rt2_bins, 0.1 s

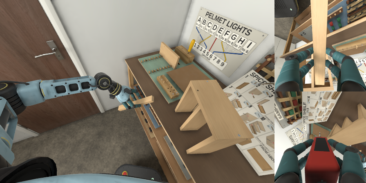R 364 -401 468, 63 1 -78, -60 64 -48, 34, tips 19 -23 130, 19 26 130, -19 24 130, -19 -25 131. L 449 56 143, 7 -67 -74, 99 -1 10, 22, tips 18 18 130, 19 -21 131, -19 -20 131, -19 18 130. Base. Head 8 52. Camera 128 9 657, 61 9 -79, 14 -99 0

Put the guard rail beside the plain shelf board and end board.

0 128 128 128 128 128 128 212 128 128 128 128 128 128 128 128 128 128 128 128 128 110 133 114 127 134 238 128 128 128 128 128 128 128 128 128 128 128 128 128 128 128 128 128
